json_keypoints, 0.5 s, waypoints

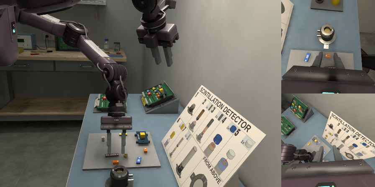R 567 -232 1192, 43 26 -87, 52 -85 0, 31. L 430 -184 865, -14 -47 -87, -96 28 0, 37. Base. Camera 226 -865 1321, 37 87 -32, 93 -38 4
{"right": {"points": [515.9, -262.7, 1295.5, 554.3, -210.3, 1191.4, 580.6, -253.8, 1191.7]}, "left": {"points": [447.0, -126.8, 969.3, 402.9, -175.9, 865.1, 457.3, -191.6, 864.9]}, "base": [0.0, 0.0, 0.000]}

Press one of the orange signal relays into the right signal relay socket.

{"right": {"points": [516.0, -263.2, 1295.3, 554.3, -210.8, 1191.2, 580.7, -254.2, 1191.4]}, "left": {"points": [445.4, -129.6, 935.2, 401.0, -179.0, 831.3, 455.2, -195.2, 831.3]}, "base": [0.1, 0.0, 0.000]}
